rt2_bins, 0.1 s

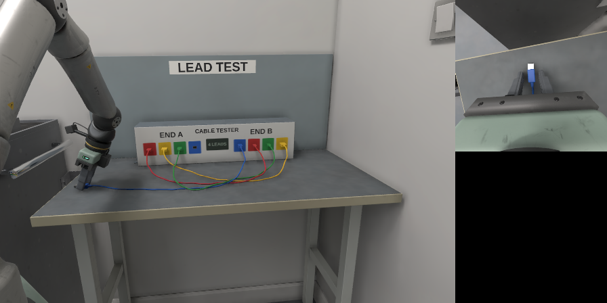R 410 406 16, -26 34 -90, 80 60 0, 31. Camera 15 -432 334, 77 57 -27, 59 -81 -2

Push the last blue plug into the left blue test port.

0 128 128 128 128 128 128 254
